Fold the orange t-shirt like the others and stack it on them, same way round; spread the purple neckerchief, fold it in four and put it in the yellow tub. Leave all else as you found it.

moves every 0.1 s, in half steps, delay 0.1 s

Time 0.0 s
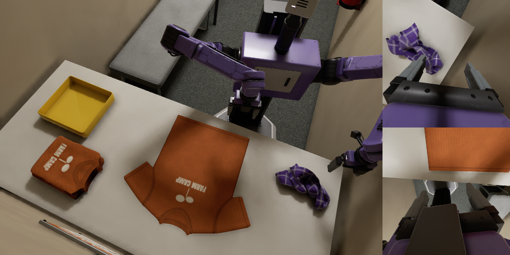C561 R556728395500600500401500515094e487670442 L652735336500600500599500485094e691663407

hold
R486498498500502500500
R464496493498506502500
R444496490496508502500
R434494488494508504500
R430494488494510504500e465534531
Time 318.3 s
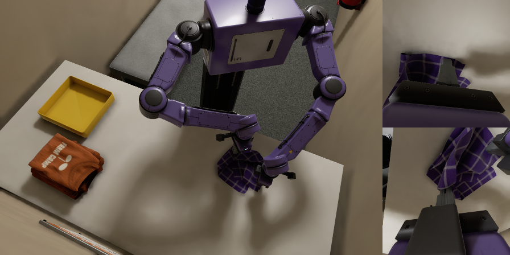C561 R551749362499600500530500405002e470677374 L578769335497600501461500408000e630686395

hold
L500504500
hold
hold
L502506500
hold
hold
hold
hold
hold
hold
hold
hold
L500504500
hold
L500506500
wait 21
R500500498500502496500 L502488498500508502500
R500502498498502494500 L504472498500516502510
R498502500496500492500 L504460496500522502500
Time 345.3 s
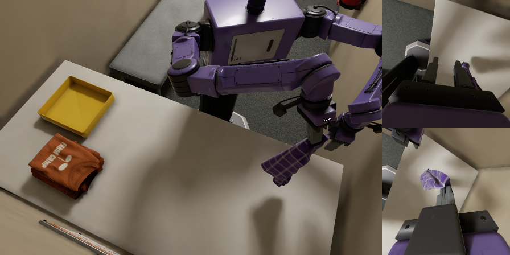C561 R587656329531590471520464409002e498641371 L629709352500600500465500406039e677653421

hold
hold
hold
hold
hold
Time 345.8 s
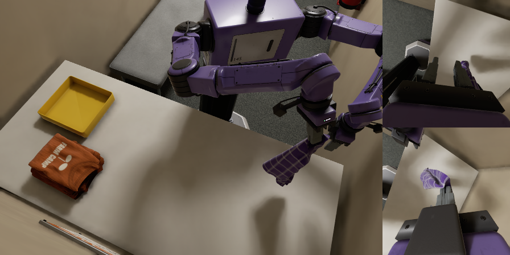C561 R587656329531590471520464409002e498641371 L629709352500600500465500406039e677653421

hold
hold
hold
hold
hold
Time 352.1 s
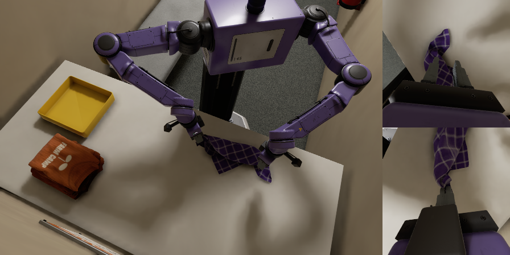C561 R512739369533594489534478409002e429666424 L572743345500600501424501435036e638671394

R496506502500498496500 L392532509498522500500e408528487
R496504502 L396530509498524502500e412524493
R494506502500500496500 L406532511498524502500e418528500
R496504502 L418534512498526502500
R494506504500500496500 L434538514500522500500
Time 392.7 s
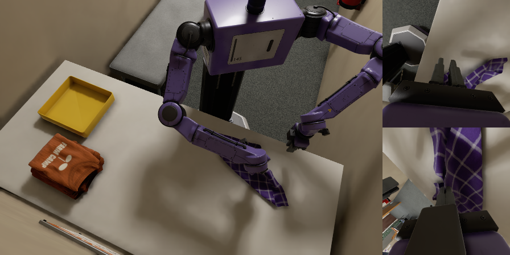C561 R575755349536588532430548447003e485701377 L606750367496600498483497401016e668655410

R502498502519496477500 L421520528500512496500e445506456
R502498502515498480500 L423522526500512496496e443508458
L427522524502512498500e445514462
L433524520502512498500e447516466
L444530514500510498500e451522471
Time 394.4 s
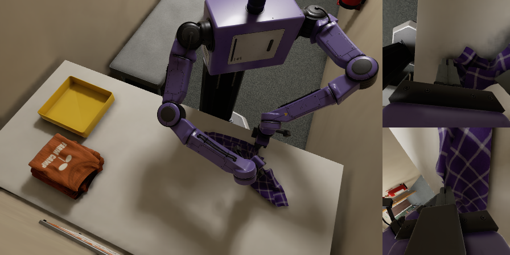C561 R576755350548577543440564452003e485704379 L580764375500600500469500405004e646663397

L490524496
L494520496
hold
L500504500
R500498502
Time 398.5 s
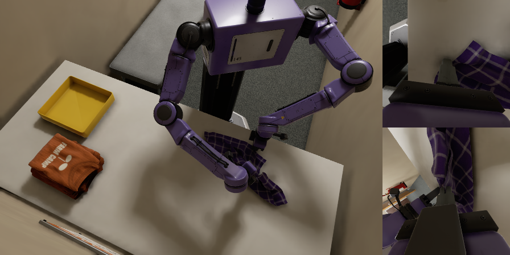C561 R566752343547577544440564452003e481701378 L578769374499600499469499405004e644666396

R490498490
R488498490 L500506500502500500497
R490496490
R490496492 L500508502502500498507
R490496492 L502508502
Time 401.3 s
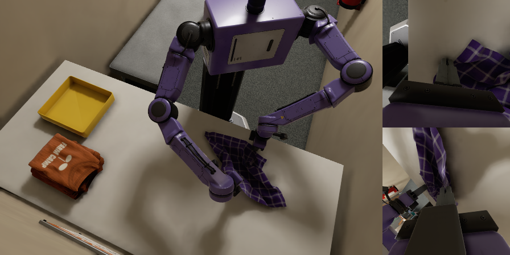C561 R548750329540584537434554448002e477696377 L578769375500600500469500405004e644666396

R449512466492500512500
R449518468492500510500e494498502
R451524471492500508500e496504502
R451528473492500510500e496506504
R453530473492500510500
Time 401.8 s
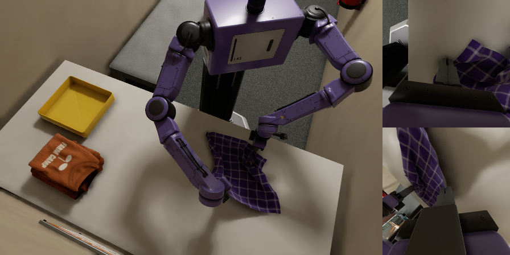C561 R536753322533589530430545444002e475694377 L578769375500600499469500405004e643666396

R455532473492500510500
R455532473492500508500
R455528475492500508500
R457524477492500508500
R459522479494500508500
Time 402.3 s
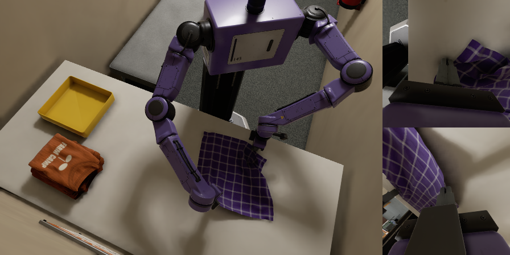C561 R524760315526593524427536441002e474695377 L578769375500600499469500405004e644666396

R465520481494500506500
R467520481494502506500
R470518485494502506500e500508502
R474514487496500506500
R486510494
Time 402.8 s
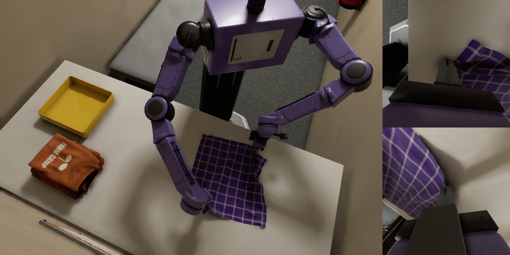C561 R516765311522596519425529440002e475695377 L578769375500600499469500405004e643666396

R494504496
hold
R500500498
hold
R500502500500500500518
hold
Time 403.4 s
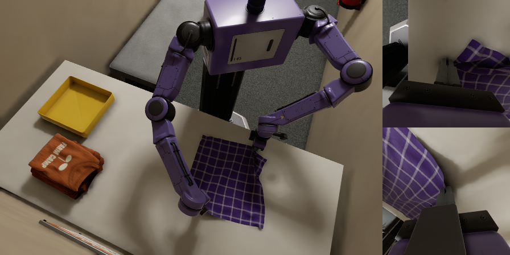C561 R515765311521596519425528440004e475695377 L578769375500600499469500405004e643666396

hold
R500500498
hold
hold
R500498500
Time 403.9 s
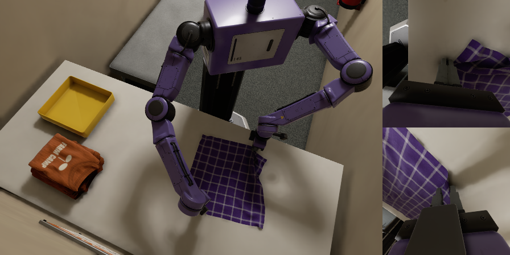C561 R515765311521596519425528440020e475695377 L578769375500600499469500405004e643666396

R500488500496500504500
R502474498494500508500
R502462500492500510500
R506458506490500512500
R509466518488500514500
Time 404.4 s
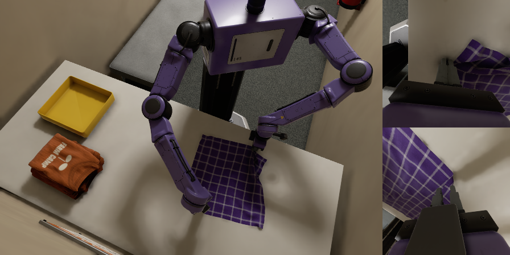C561 R515759311515598514424520439020e470692378 L578769375500600500469500405004e643666396

R517480531486500516500e468496515
R521492541486500516500e469502517
R521500547488500514494
R521502549490500512500
R518504551492500512500 L500508500
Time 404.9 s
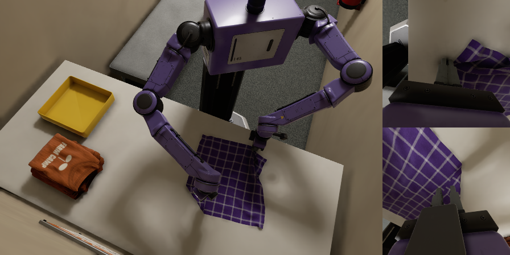C561 R519756319504600503422505437015e464692381 L578769375500600499469500405004e643666396

R519508547494500508500
R517516543
R513526534 L500506500
R509528526e496516510
R504520516
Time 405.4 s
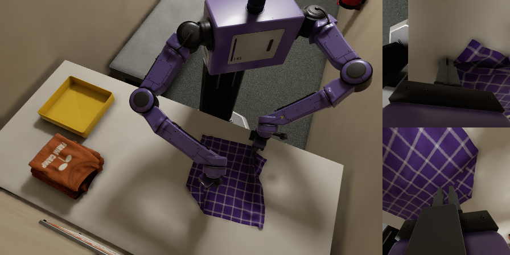C561 R523760330500600499422499437014e460692384 L578769374500600499469499405004e643666396

hold
hold
hold
R502512500500502500500
R502522502502504500500
R502530504502506500500
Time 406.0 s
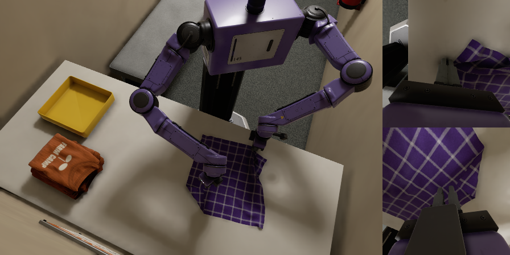C561 R523763331500600500422500438014e460694384 L578769375500600499469500405004e643666396

R500530502502508500500
R490526496
R482518487
R473510481
R469504477e494502506
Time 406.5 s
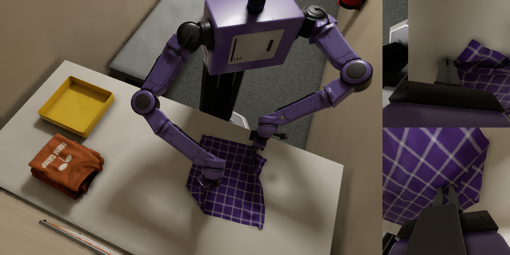C561 R521768330500600501419500441014e461695385 L578769375500600499469500405004e643666396

R467500475
R467500475
R467500475
R465500473
R463500473
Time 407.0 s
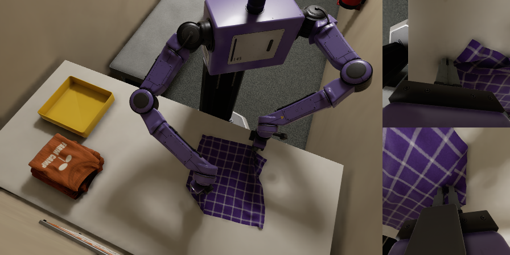C561 R514768325500600501419500441014e459694385 L578769375500600499469500405004e643666396

R463500473
R463502473e498502502
R465502473e500504502
R465502473
R465500471
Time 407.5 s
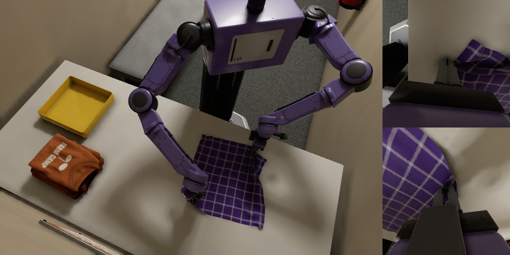C561 R505768318500600501419500441014e459694385 L578769375500600499469499405004e643666396

R465500473
R465500473
R465500475
R465500475
R467500475
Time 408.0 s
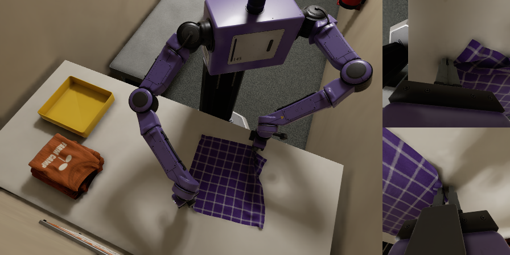C561 R496768312500600501419501441014e460693384 L578769374500600499469500405004e643666396

R467498475e506504498
R471494477
R473490481
R478482483
R482478485
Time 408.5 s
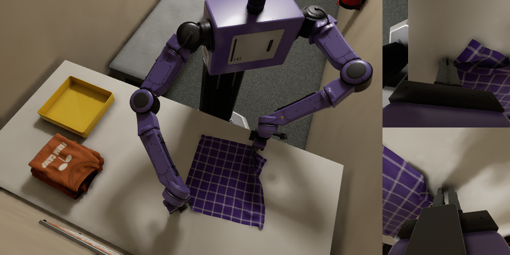C561 R489767307500600501419500441014e461693383 L578769374500600499469500405004e643666396

R486476490
R488476492
hold
R498492496
hold
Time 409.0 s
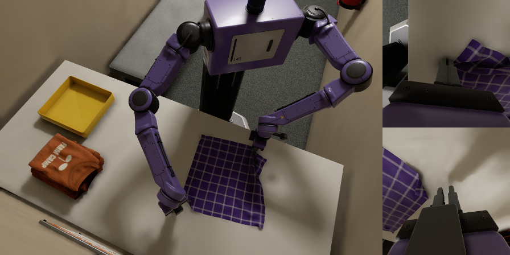C561 R486762305500600500419500441014e460691383 L578769375500600499469500405004e643666396

R500500500
hold
hold
hold
R500484508500494500530 L502492500
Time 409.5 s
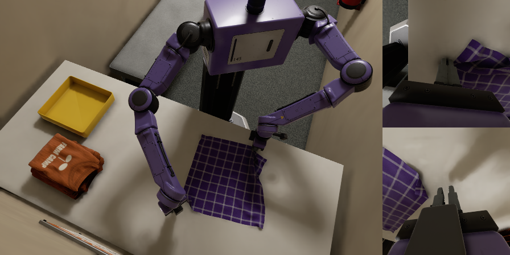C561 R486762305500600501419500441014e460690383 L578769374500600499469500405004e643666396

R501466518498486500500 L502478498
R507458532498480500500 L504468492
R515462546500476500500e463488527 L506468488
R524472557500474500500 L515476480502500500500
R530480563500470500500 L523484471e518502507
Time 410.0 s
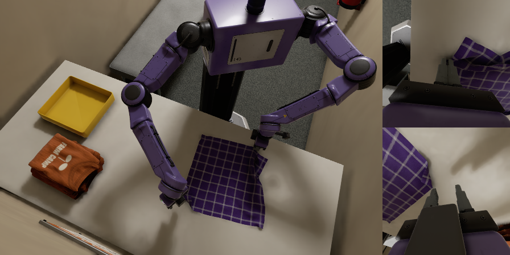C561 R489754314500600499430499429044e452687388 L579763372500600500469500405004e645662396

R534488569502470500500 L529490461
R536492573502470500500 L529492459
R540496573502470500500 L523498461
R540500571502468500500e479498523 L517502464
R542504569502468498500e485502518 L513508466
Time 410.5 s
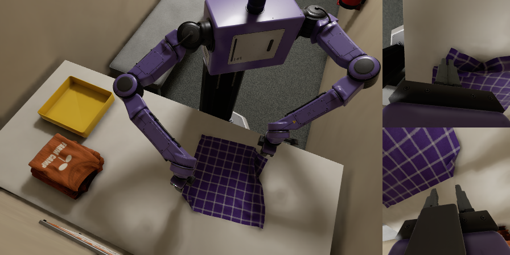C561 R497752330499600499449499414044e445685395 L585762363500600501469501405004e648663397

R542508567502470498500e488502516 L509514470
R540508561500472500500e492502512 L507518478
R536512555500472500500 L502522486
R531518545500476500500 L500528494
R525526539502480500500 L500532498
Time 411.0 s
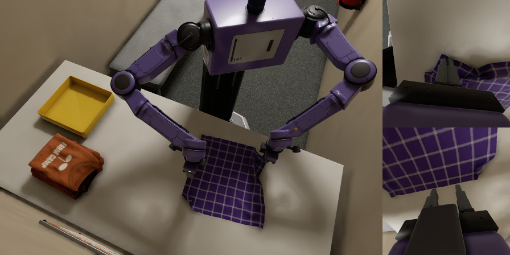C561 R506754343500600499469499405044e443685397 L586766359500600501469501405004e647666397

R515520524502488500500 L500524500
hold
hold
hold
hold
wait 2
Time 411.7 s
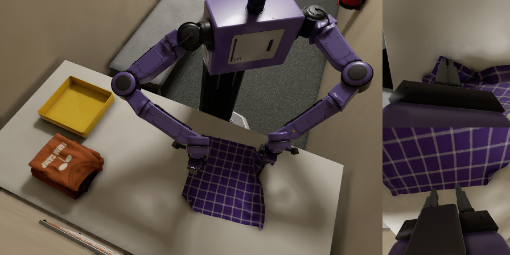C561 R508757347500600500476500403044e444686398 L586769359500600501469501405004e646669396

L500500500
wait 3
L504502502
L508500504
L514500508
L518502513
L522502517
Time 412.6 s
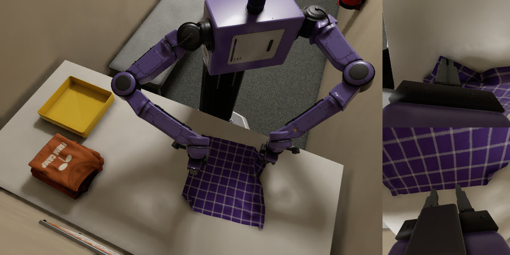C561 R508757347500600500476500403044e444686398 L588769360500600501469500405004e647668397

L523502519
L527502521
L527502521
L527502519
L525502519
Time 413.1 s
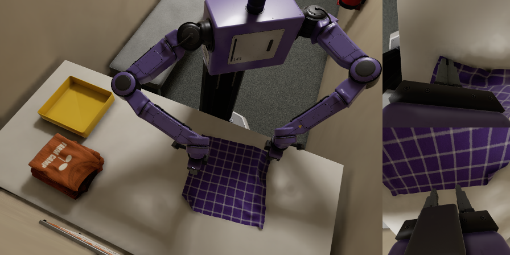C561 R508757347500600500476500403044e444686398 L594769364500600500469500405004e653666400

L525502519
L522502517500500500500
L516502512
hold
L504502502
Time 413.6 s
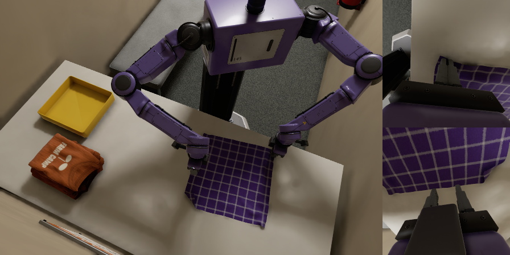C561 R508757347500600500476500403044e444686398 L598769367500600500469500405004e657664402

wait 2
L500500500
R502502502 L500484500
R504504504 L498468496500498500540
R504506506 L494460484
R504506506 L491462470e494486498
